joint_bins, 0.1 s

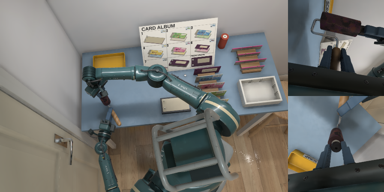R joints 92 -2 -85 41 -91 96 38, 588 -12 968, -3 1 -100, -8 100 1, 26. L joints 18 25 -32 96 -75 31 17, 510 16 894, 47 -88 -2, 1 -1 100, 21. Torso joints 367. Base. Camera 37 161 2119, 29 -24 -93, -76 -64 -7

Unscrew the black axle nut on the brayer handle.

128 128 128 128 128 128 128 0 128 128 128 128 128 128 128 1 128 128 128 128
